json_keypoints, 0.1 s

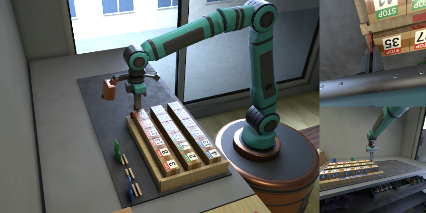R 716 212 103, 1 0 -100, -33 94 0, 4. Camera 677 1324 852, -4 -83 -56, -100 5 0
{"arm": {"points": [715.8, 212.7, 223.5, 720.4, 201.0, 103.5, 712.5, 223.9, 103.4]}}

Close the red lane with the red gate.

{"arm": {"points": [715.7, 212.9, 222.5, 723.5, 191.5, 102.6, 709.4, 233.4, 102.4]}}
